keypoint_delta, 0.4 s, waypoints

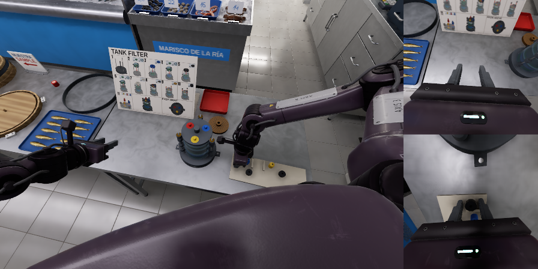R 155 690 287, 0 100 0, 19 0 98, 37. L -335 526 290, 14 70 70, 98 0 -19, 40. Base. Head -17 58. Camera 713, 0 85 52, 100 0 0

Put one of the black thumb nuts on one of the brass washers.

R500500500503500520496500480 L501500500498500500498500499 B500500501
